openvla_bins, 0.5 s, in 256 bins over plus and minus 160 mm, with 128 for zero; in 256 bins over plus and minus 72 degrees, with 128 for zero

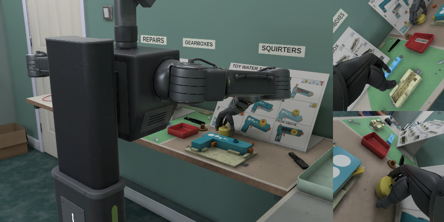R 245 82 1438, 1 96 28, -62 -22 76, 70, tips 13 -2 105, 18 80 106, 4 81 105, -11 81 102, -23 77 91. L -127 -50 1512, 0 96 29, -84 16 -52, 13, tips 13 -21 104, 13 -58 105, 6 -36 62, -9 -33 55, -18 -33 50. Base. Camera 1323, -1 -96 -29

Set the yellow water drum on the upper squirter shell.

128 128 128 128 128 128 108 128 134 128 128 123 127 128 122 128 128 120 128 129 125 129 128 128 128 128 128 128 42 128 128 128 128 128 128 128 128 128 128 128 128 128 128 128 128 128 128
